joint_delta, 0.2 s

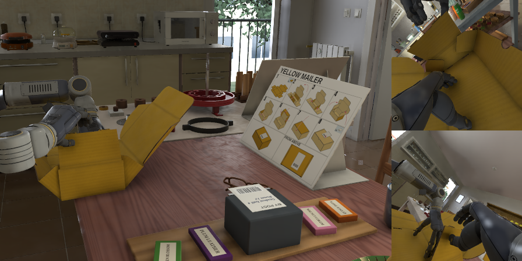R joints -13 -2 19 97 87 -60 -84, 472 -41 913, 47 64 -61, 36 49 79, 34, tips 14 24 124, 21 72 125, 4 73 125, -13 73 122, -27 76 110. L joints 10 33 -18 60 47 -81 -77, 529 85 766, 2 -3 -100, -16 99 -3, 95, tips 16 9 123, 21 -101 125, 4 -101 125, -13 -101 122, -28 -100 105. Torso joints 581. Base. Camera 391 -1042 1219, 36 89 -30, 93 -37 1

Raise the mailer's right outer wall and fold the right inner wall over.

R482503481517403527573500t502500500i500500500m500500500r500500500l500501500 L496502495481491502497485t496494501i500500500m502512501r500500500l500499499 B500500500
